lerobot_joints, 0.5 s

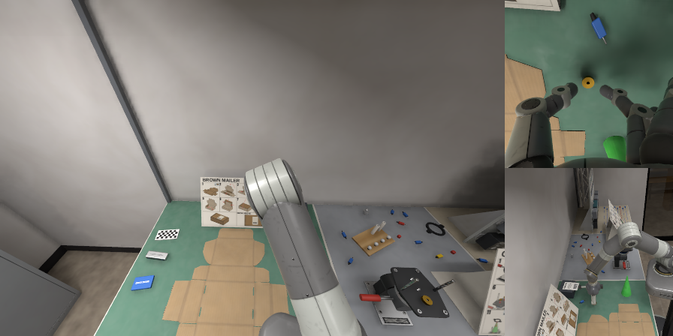R joints -49 45 -32 118 35 34 52, 496 155 56, 1 -5 -100, 25 -97 5, 37, tips 0 -31 176, 30 125 157, 0 29 178, -30 120 161. Torso joints 842. Base. Camera 23 181 903, 75 22 -62, 28 -96 0
{"j1.pos": -49.1, "j2.pos": 45.1, "j3.pos": -32.4, "j4.pos": 117.9, "j5.pos": 34.5, "j6.pos": 33.9, "j7.pos": 52.5, "grip.pos": 24, "thumb_x.pos": 0.0, "thumb_y.pos": -31.2, "thumb_z.pos": 175.9, "index_x.pos": 30.3, "index_y.pos": 124.9, "index_z.pos": 156.7, "middle_x.pos": 0.0, "middle_y.pos": 29.3, "middle_z.pos": 178.2, "ring_x.pos": -30.3, "ring_y.pos": 119.6, "ring_z.pos": 161.4, "t1.pos": 841.5, "forward.pos": 0.0, "left.pos": 0.0, "turn_left.pos": 0.0}

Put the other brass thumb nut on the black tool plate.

{"j1.pos": -46.7, "j2.pos": 47.6, "j3.pos": -29.4, "j4.pos": 117.6, "j5.pos": 37.9, "j6.pos": 30.5, "j7.pos": 51.2, "grip.pos": 25, "thumb_x.pos": 0.0, "thumb_y.pos": -31.8, "thumb_z.pos": 176.1, "index_x.pos": 30.3, "index_y.pos": 124.3, "index_z.pos": 156.8, "middle_x.pos": 0.0, "middle_y.pos": 30.1, "middle_z.pos": 178.6, "ring_x.pos": -30.3, "ring_y.pos": 124.6, "ring_z.pos": 156.6, "t1.pos": 841.5, "forward.pos": 0.0, "left.pos": -0.1, "turn_left.pos": 0.0}
